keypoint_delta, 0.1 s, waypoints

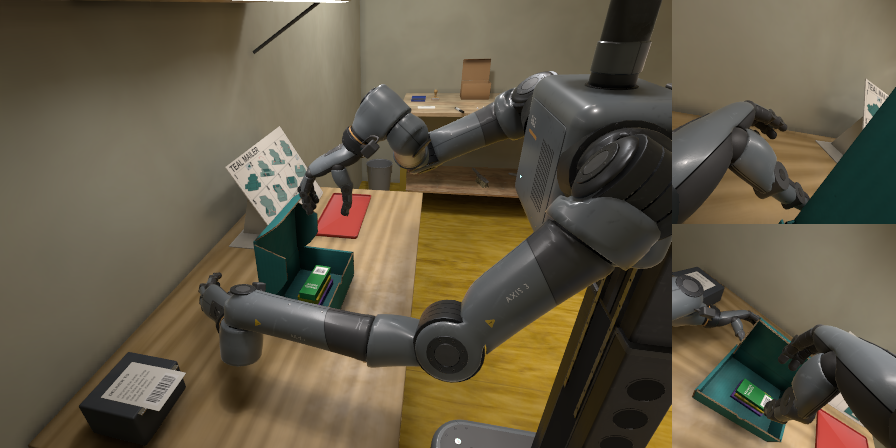R -33 350 696, -2 100 0, -96 -2 27, 55, tips 17 11 124, 27 82 125, 6 83 125, -16 83 121. L -252 542 689, 16 41 90, 95 19 -25, 88, tips 16 6 124, 28 -99 125, 6 -99 124, -17 -99 121. Base. Camera 1506, -2 49 87, 100 4 0

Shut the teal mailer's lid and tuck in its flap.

R448470510499499500509501500t500501500i500500500m500500500r500500500 L515507550519503487509501505t500504499i500497500m500496500r500496500 B500500500
